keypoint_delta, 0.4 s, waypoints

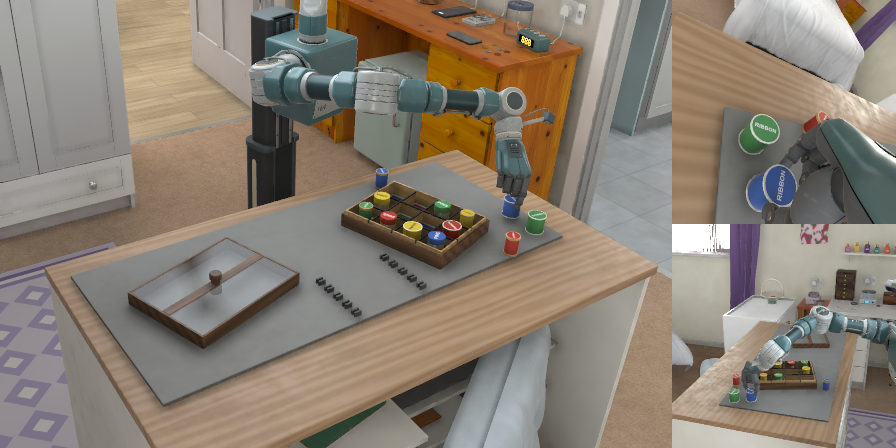R 459 903 1630, 0 100 0, 11 0 -99, 23, tips 15 20 124, 15 72 125, 6 44 66, -9 40 59, -21 39 53. Base. Camera 1913, 2 52 85, 100 -4 0

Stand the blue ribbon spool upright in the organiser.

R469450506502501486498501515t501516497i502484497m500500498r499501498l500501498 B500500500
